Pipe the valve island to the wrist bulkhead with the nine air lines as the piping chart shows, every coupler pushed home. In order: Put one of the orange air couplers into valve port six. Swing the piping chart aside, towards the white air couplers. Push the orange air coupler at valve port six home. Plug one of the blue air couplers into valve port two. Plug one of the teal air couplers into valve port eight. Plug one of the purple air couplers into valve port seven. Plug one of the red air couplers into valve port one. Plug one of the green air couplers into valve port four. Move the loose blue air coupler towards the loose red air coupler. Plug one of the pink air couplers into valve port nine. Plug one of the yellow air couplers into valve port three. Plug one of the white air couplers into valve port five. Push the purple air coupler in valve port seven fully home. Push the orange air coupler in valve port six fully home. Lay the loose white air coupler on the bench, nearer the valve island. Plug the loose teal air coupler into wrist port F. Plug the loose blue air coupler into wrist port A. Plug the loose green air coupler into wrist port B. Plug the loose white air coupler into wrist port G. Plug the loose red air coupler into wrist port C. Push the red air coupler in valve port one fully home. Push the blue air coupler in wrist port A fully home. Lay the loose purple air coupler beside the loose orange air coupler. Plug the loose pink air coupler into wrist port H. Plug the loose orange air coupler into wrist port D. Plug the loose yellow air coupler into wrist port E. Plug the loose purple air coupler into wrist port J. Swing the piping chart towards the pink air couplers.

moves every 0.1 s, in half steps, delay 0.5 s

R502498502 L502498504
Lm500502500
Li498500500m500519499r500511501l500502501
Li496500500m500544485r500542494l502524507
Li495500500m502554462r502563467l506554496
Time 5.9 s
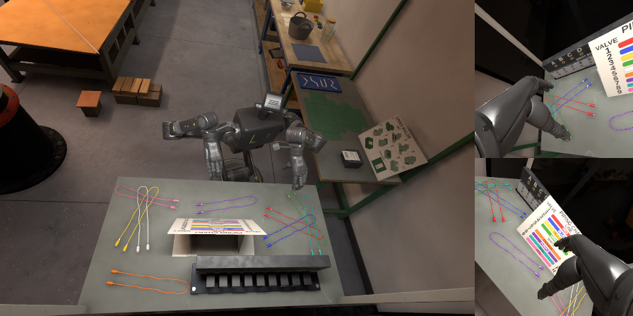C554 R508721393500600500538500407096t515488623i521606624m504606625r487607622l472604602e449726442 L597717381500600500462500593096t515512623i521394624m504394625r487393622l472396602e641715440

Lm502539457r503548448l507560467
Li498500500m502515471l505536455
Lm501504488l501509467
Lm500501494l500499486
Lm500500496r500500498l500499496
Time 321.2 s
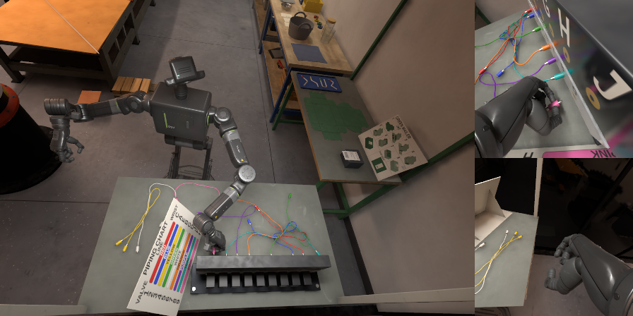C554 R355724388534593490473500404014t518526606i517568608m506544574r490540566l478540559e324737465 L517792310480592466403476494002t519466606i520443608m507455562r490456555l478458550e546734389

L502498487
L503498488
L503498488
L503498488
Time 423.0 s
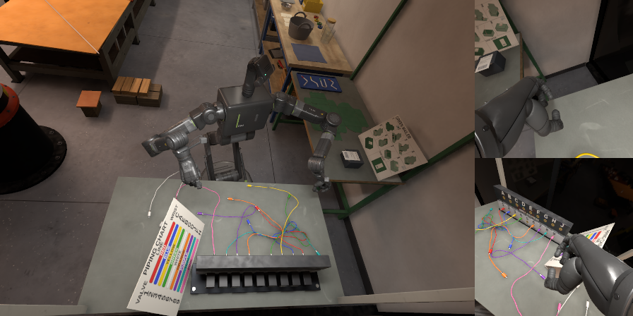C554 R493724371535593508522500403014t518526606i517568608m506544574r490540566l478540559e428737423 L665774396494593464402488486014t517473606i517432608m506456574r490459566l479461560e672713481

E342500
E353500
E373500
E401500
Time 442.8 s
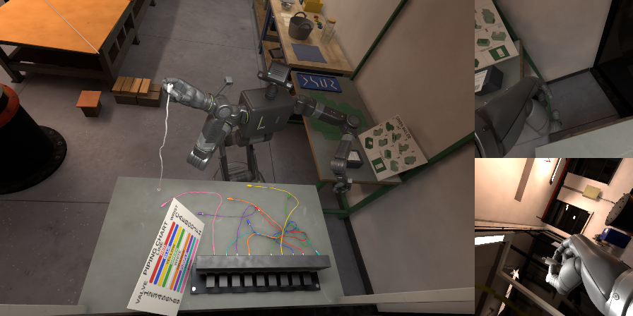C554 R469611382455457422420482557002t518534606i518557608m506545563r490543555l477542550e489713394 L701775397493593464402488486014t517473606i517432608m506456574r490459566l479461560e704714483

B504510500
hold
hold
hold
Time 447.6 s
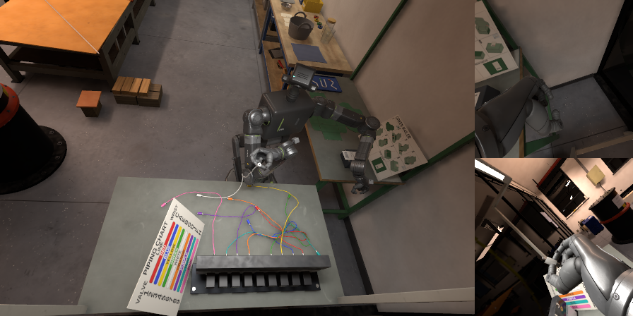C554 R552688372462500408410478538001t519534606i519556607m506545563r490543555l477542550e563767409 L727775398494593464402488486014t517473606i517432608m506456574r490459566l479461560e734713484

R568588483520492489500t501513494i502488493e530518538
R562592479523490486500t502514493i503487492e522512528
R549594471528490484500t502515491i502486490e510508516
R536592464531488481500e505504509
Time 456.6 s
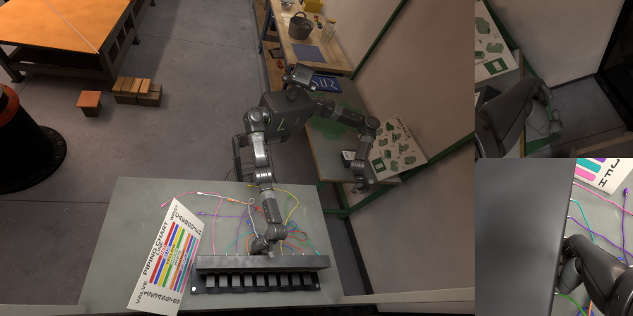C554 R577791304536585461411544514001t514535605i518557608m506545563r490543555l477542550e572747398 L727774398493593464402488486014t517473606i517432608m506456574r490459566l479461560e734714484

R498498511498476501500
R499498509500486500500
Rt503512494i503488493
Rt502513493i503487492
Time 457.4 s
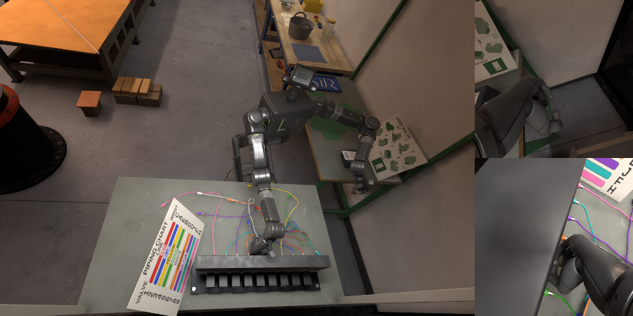C554 R577791305540585465410543501001t516535606i518557608m506545563r490543555l477542550e572752400 L727775398493593464402488486014t517473606i517432608m506456574r490459566l479461560e734714484

hold
hold
R499496504499502498500
R499494503500506500500
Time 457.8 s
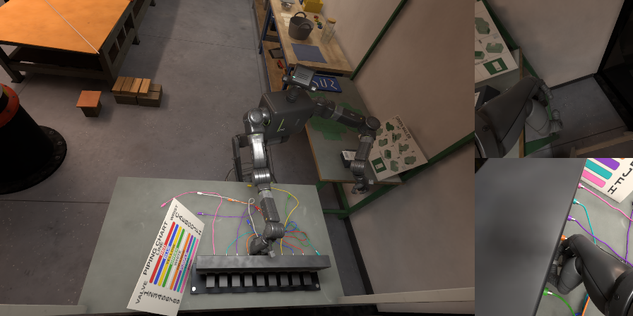C554 R577791305540585466410543501001t517535606i519557608m506545563r490543555l477542550e571752400 L727775398494593464402488486014t517473606i517432608m506456574r490459566l479461560e734713484

R498492501500508500500
R497492499500512500500
R497492497499516498500
R496494495498516501500
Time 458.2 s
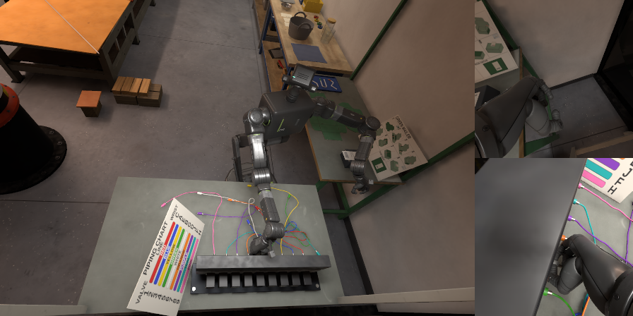C554 R577791305540585466410543501001t516535606i518557608m506545563r490543555l477542550e571752400 L727775398494593464402488486014t517473606i517432608m506456574r490459566l479461560e734713484

R496494493498512501500
R493494492498508501500
R492494490
hold
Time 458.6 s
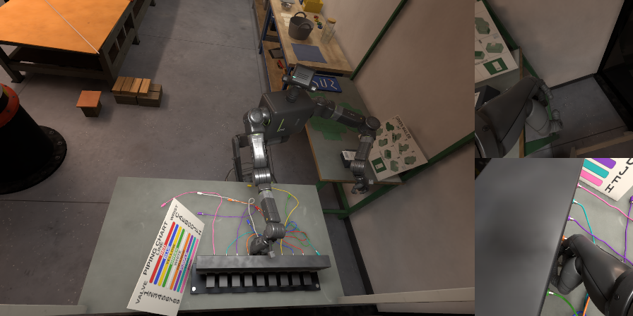C554 R577791305539585464410544506001t516535606i518557609m506545563r490543555l477542550e572750399 L727775398493593464402488486014t517473606i517432608m506456574r490459566l479461560e734713484

R495494491
R497494492
R500494494
hold
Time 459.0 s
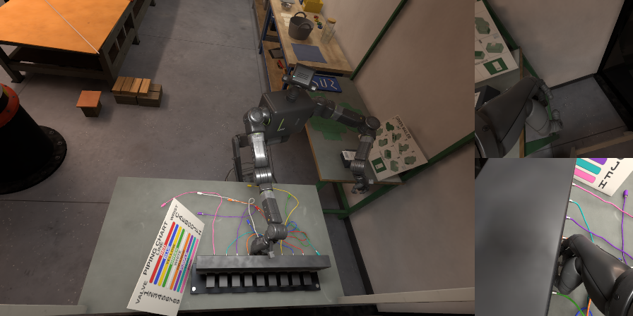C554 R577791304536585461411543513001t514535606i518557609m506545563r490543555l477542550e572747398 L727775398493593464402488486014t517473606i517432608m506456574r490459566l479461560e734713484

R502494493
hold
hold
R500496494
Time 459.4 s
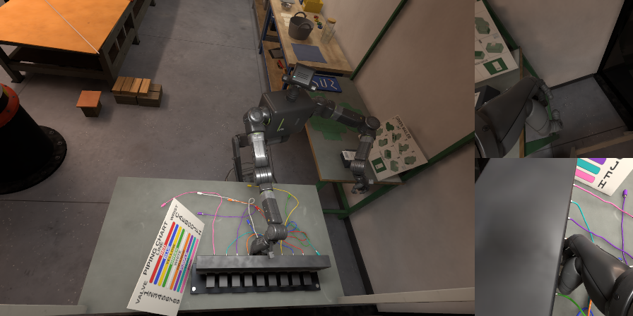C554 R577791304535585461411543514001t513535606i518557609m506545563r490543555l477542550e572746397 L727775398493593464402488486014t517473606i517432608m506456574r490459566l479461560e734714484

R497496492
R496496493
R496496493
hold
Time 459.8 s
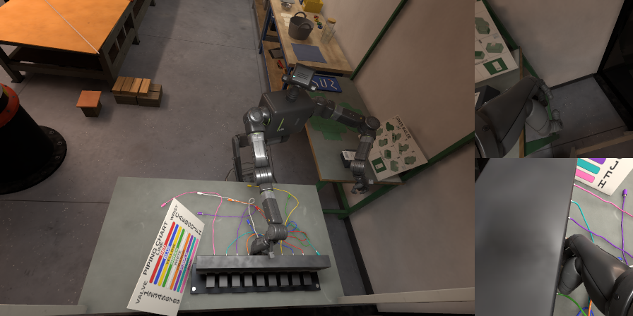C554 R577791304535585461411543514001t513535606i518557609m506545563r490543555l477542550e573746397 L727775398493593464402488486014t517473606i517432608m506456574r490459566l479461560e734714484

hold
hold
hold
R499494490
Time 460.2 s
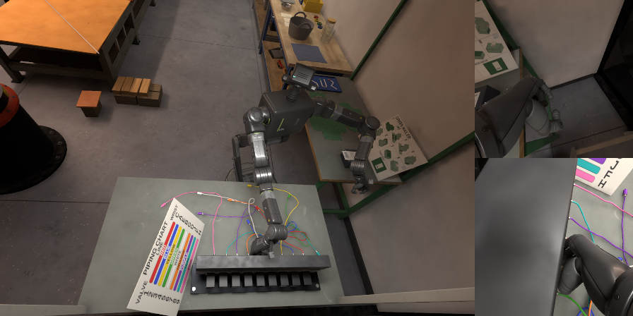C554 R577791304535585461411543514001t513535606i518557609m506545563r490543555l477542550e572746397 L727775398493593464402488486014t517473606i517432608m506456574r490459566l479461560e734714484

R498496488
R497496486
hold
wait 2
R499498503499490498500
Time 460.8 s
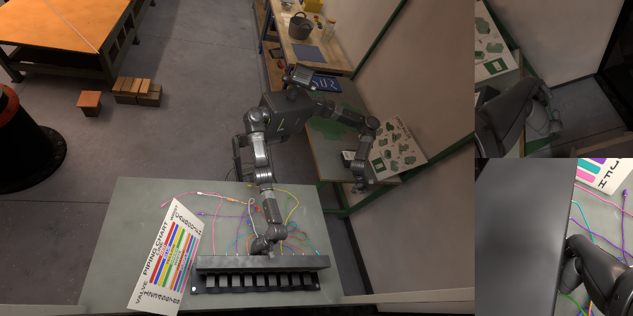C554 R577791303535585461411543514001t513535606i518557609m506545563r490543555l477542550e572746397 L727775398493593464402488486014t517473606i517432608m506456574r490459566l479461560e734714484

R498500511499482498500
R498500513500484500500
R498500511500490500500
hold
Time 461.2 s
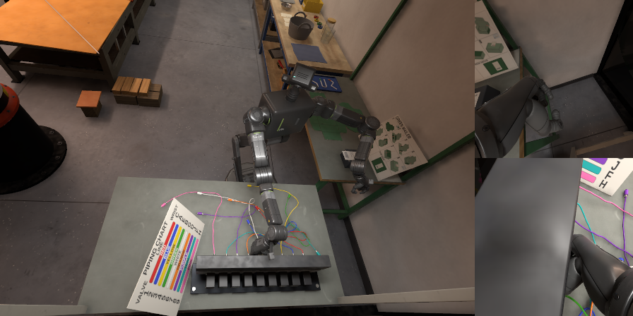C554 R577791303535585461411543514001t513535606i518557609m506545563r490543555l477542550e572745397 L727775398493593464402488486014t517473606i517432608m506456574r490459566l479461560e734714484

R499500509
hold
hold
Rt501508496i502491495
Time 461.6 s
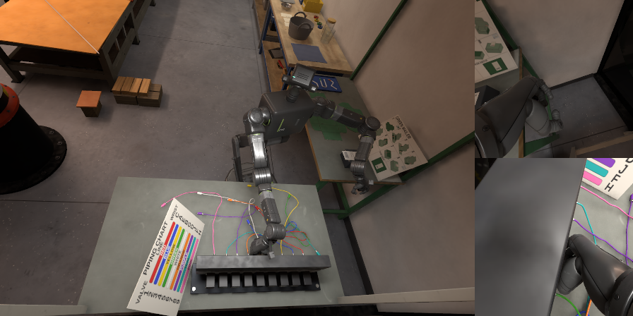C554 R577791304539585463410544506001t516535606i518557609m506545563r490543555l477542550e572749399 L727775398493593464402488486014t517473606i517432608m506456574r490459566l479461560e734714484

R498500507t499500500i500499500
R499500504t500499500i500501500
R499500503t500498500i500502500
Rt500498499i500502499
R497498503t500497499i500502499
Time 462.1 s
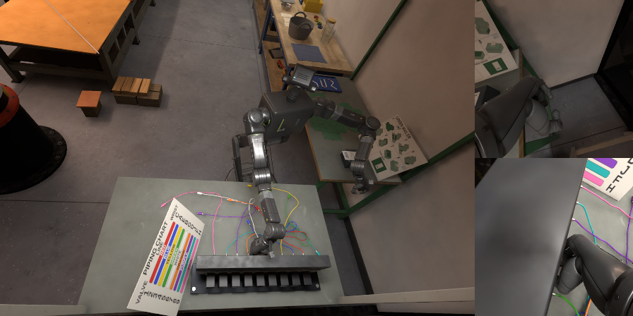C554 R577791304539584464410544504001t516535606i518557609m506545563r490543555l477542550e572750399 L727775398494593464402488486014t517473606i517432608m506456574r490459566l479461560e734713484

R494492506t499492500i498510499m500499504r500498504l501498502
R491482510500498500500t500494501i498512499m500498507l501498505
R484466520501494502500t500498501i498510499m500499507r500498507l501499504
R480456534500490506500i499507499m500500506r500500504l500501504
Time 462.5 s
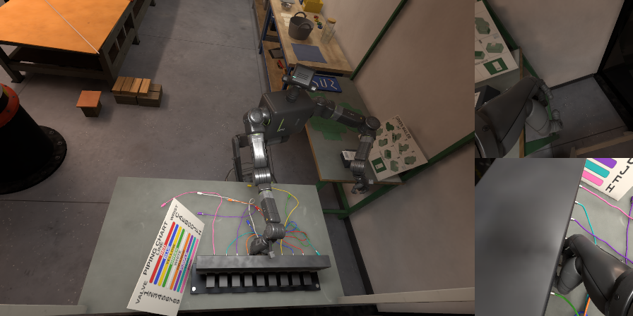C554 R577791304539585464410544505004t517533607i518558609m506545563r490543555l477542550e572750399 L727774398494593464402488486014t517473606i517432608m506456574r490459566l479461560e734713484

R486450551500480513500t501501500i499500500m500501504r500500504l501500504
R498454562500470519500i500497500l501499504
R504456568499464522500i500496501m500500502r500500502
R508460567497464522500r500500502
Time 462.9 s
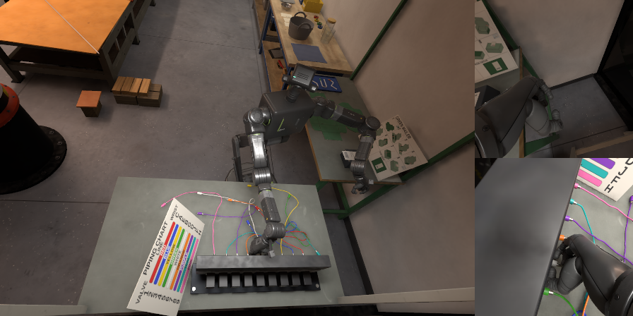C554 R577790305539585464410544504014t516526606i517566608m506543567r490541558l478540553e572751399 L727775398493593464402488486014t517473606i517432608m506456574r490459566l479461560e734713484

R507468557496470520500e482538529
R504476543496478514500i500499500r500499501
R501486523498488507500
R499494509501494502500
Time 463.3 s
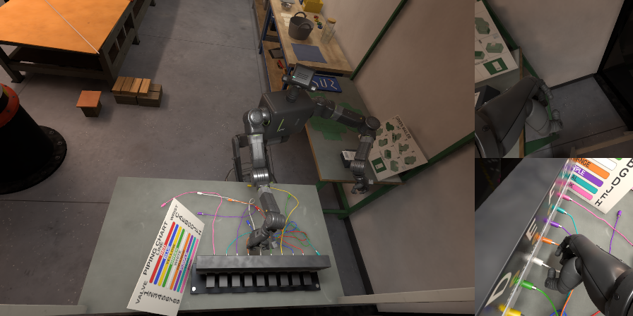C554 R574781314537588469407537493015t517526607i517570607m506544573r490541564l479539558e571759404 L727775398493593464402488486014t517473606i517432608m506456574r490459566l479461560e734713484

hold
hold
hold
hold
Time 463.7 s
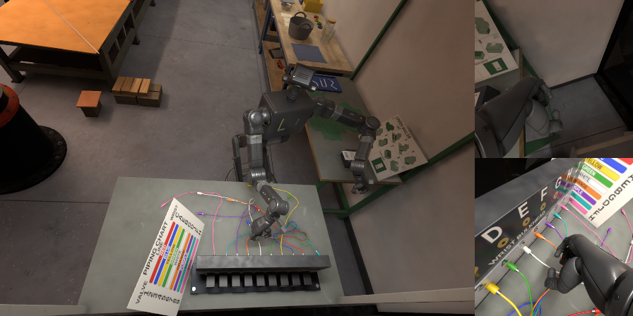C554 R575775325531591473406523473014t517527607i517568608m506543574r490541566l479539559e568767410 L727775398493593464402488486014t517473606i517432608m506456574r490459566l479461560e734713484

hold
hold
R496498501
hold
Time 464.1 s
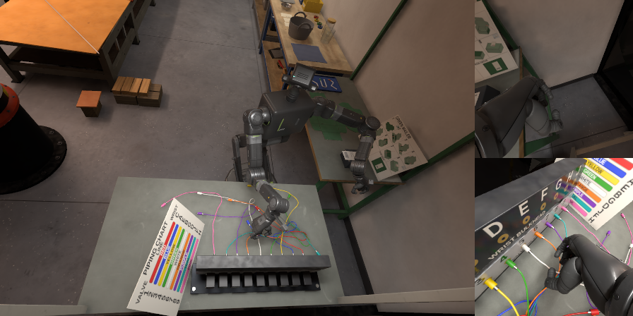C554 R575774326530592474407523471014t517527607i517568608m506543574r490540566l479539559e568767411 L727775398493593464402488486014t517473606i517432608m506456574r490459566l479461560e734713484

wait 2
R478490493500506500500
R454484484500512500500
R430476475499518498500
R418474471499520498500
R413474468499522498500
R413482468500522500500
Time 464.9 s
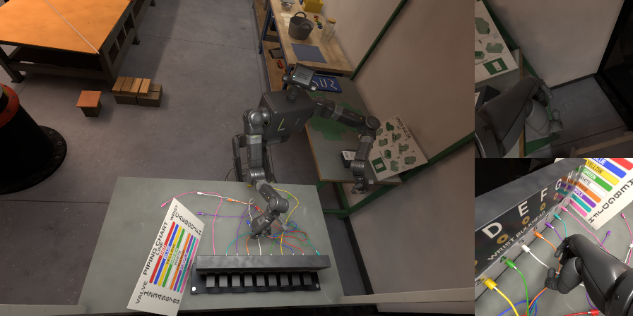C554 R575774326530592474407523471014t517527607i517568608m506543574r490540566l479539559e568767411 L727775398493593464402488486014t517473606i517432608m506456574r490459566l479461560e734713484

R423506473500524500500
R440530478500524500500
R465546489500518500500
R484544497498512501500
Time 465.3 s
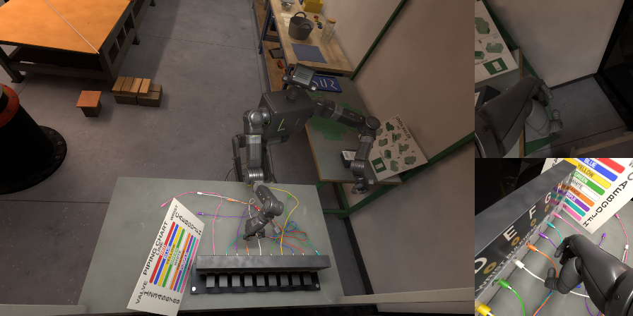C554 R564771321528591471405524481014t517527607i517568608m506543574r490540566l479539559e564763407 L727775398493593464402488486014t517473606i517432608m506456574r490459566l479461560e734713484

R497530503
hold
R501498502
hold
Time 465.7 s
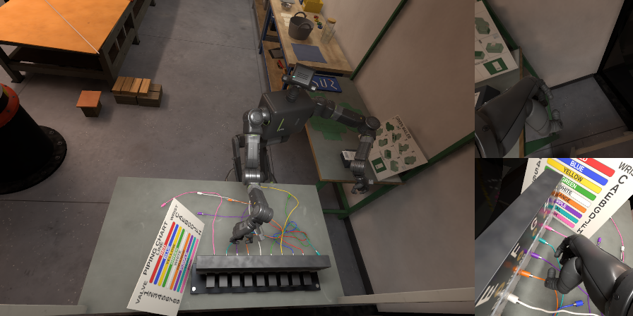C554 R549772315524591467403524496014t517527607i517568608m506543574r490540566l479539559e559759402 L727775398494593464402488486014t517473606i517432608m506456574r490459566l479461560e734713484

hold
hold
hold
R501498502
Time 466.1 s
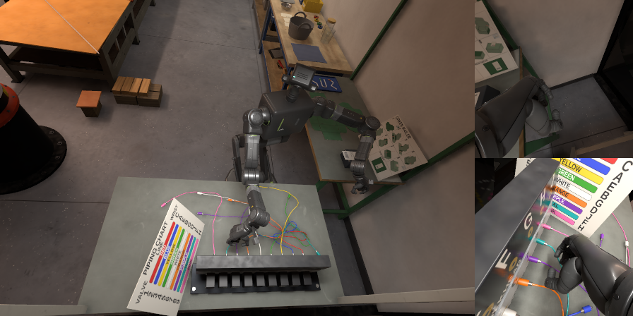C554 R547778315522591466403524501014t517527607i517568608m506543574r490540566l479539559e559761404 L727775398494593464402488486014t517473606i517432608m506456574r490459566l479461560e734713484

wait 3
R496512482
R492528463499498498500
R493538456499496498500
R497542461
R501534472500498500500
R501528485
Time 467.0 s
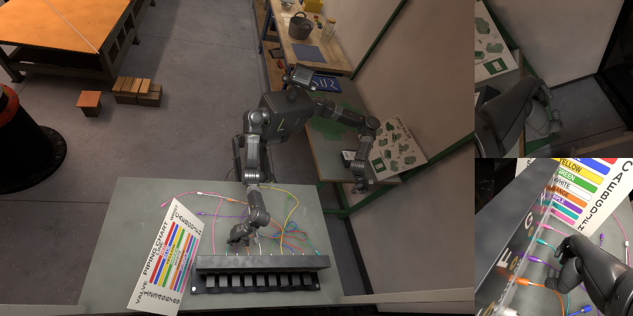C554 R547778315522591466403524501014t517527607i517568608m506543574r490540566l479539559e559761404 L727775398494593464402488486014t517473606i517432608m506456574r490459566l479461560e734713484

R504520492
R504520494
R504516494
R503512497
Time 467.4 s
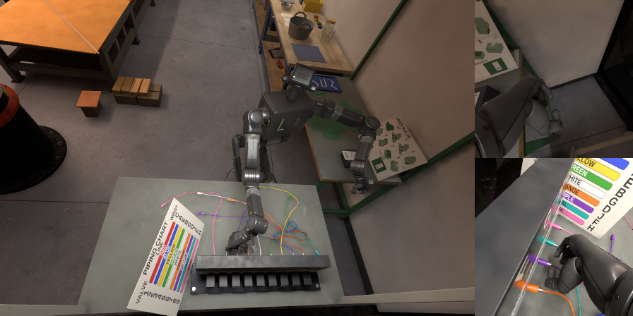C554 R547785307523591466403525499014t517527607i517568608m506543574r490540566l479539559e559756401 L727775398494593464402488486014t517473606i517432608m506456574r490459566l479461560e734713484

hold
hold
hold
Rt500504500i501495500
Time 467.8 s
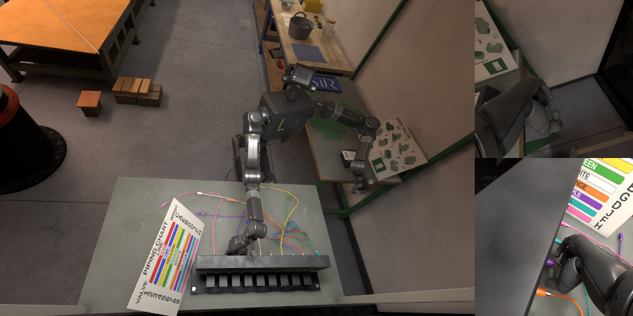C554 R547790304523591466403525499014t517527607i517568608m506543574r490540566l479539559e559754399 L727775398494593464402488486014t517473606i517432608m506456574r490459566l479461560e734713484

hold
Rt500504500i501495500
Ri500495500
Rt500502500i500495500
Rt500502500i500495500
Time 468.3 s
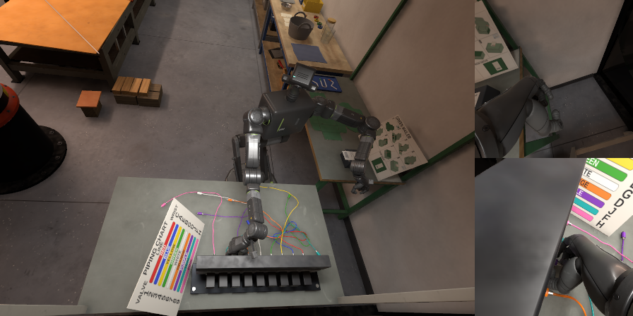C554 R548792304523591466403524499013t517527607i517567608m506543574r490540566l479539559e559754399 L727775398493593464402488486014t517473606i517432608m506456574r490459566l479461560e734713484

Rt500503499i500500499
Rt500499499i500499499
Rt501505497i502493496m500500498r500500498l500500499
Rt502511494i503487493m500500497r500500497l501500497
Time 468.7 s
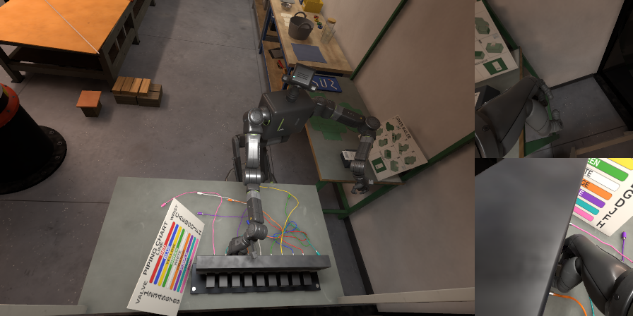C554 R548792303523591466403524499006t517531607i518561608m507543574r490540566l479539559e559753399 L727775398493593464402488486014t517473606i517432608m506456574r490459566l479461560e734713484

Rt502515492i503485491m500500497r500500497
Rm500500497r500500497l501501497
Rt501515493i500485491m500500497r500500497
Rm500500497r500500497l500500498
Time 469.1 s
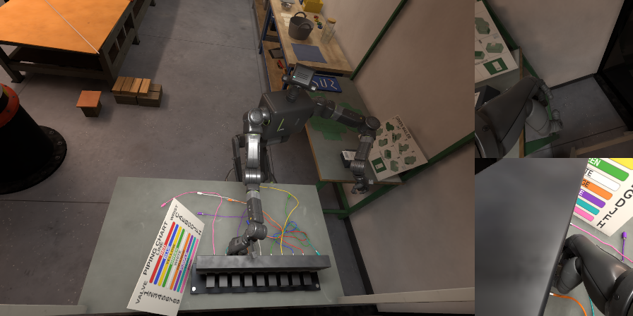C554 R548792303523591466403525499004t517532606i518559608m507543574r490540566l479539559e559754399 L727775398494593464402488486014t517473606i517432608m506456574r490459566l479461560e734713484

Rm500500497r500500497l500500498
Ri502485491m500500497l500500498
Rm500500497r500501497l500501498
hold
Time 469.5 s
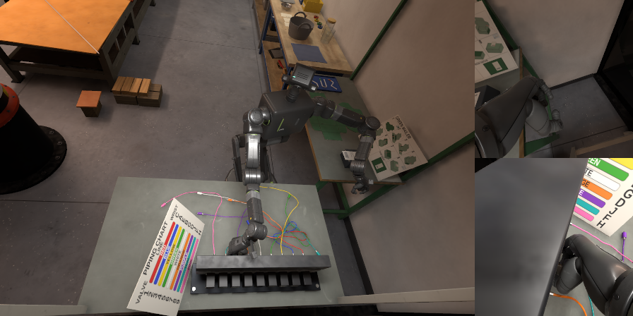C554 R548792303523591466403524499000t518535605i519557607m507543570r490540562l479539556e559754399 L727775398494593464402488486014t517473606i517432608m506456574r490459566l479461560e734713484

R501494502m500501498l500501499
R503492501
R504492499m500501498r500501499l500501499
R503494497
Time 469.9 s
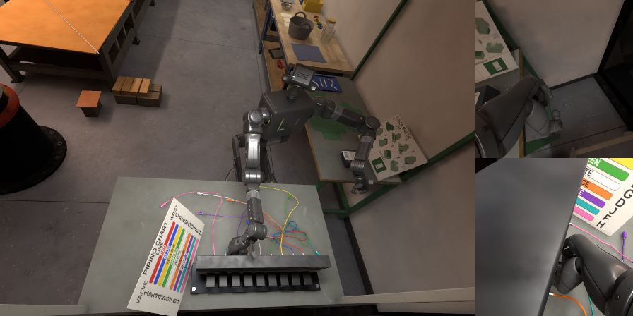C554 R548792303523591466403525499000t517535606i519557607m507543566r490540559l479540553e559754399 L727775398494593464402488486014t517473606i517432608m506456574r490459566l479461560e734713484

R504494494
R504494492r500502499
R503492490
R501492491
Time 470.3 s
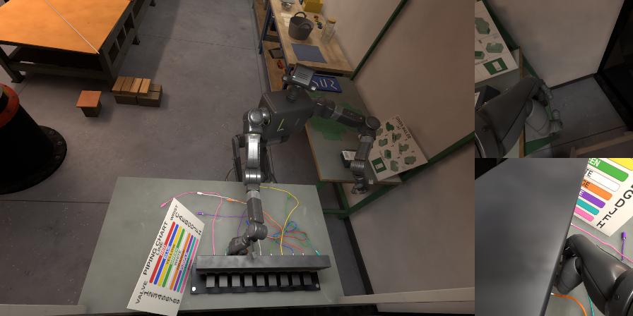C554 R548792303523591466403524499001t517535606i518557608m507544564r490541557l478541552e559753399 L727775398494593464402488486014t517473606i517432608m506456574r490459566l479461560e734713484

R499492490
R499496492
R501496491
R504498492
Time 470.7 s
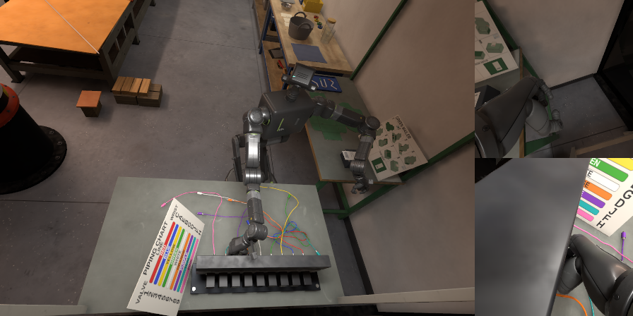C554 R548792303523591467403524500001t517535606i518557608m507545562r490543556l478542551e559752398 L727774398494593464402488486014t517473606i517432608m506456574r490459566l479461560e734713484

R504496492
R504494492
hold
hold
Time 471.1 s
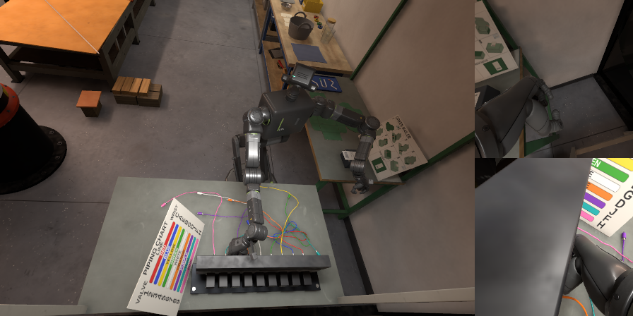C554 R548792303523591467403524500001t516535605i518557608m507545562r490543556l478542551e559751398 L727774398493593464402488486014t517473606i517432608m506456574r490459566l479461560e734713484

R504492488
R504492486t505514493
R503492484
Rt504514493
hold
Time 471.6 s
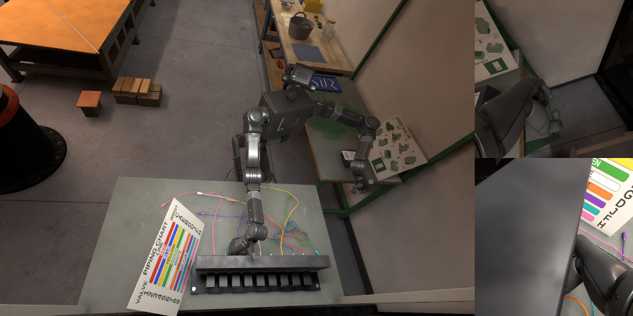C554 R548792303523591466403524500001t516535605i518557608m507545562r490543556l478542551e559751398 L727774398494593464402488486014t517473606i517432608m506456574r490459566l479461560e734713484

hold
R501494497
R501496508
R499496511
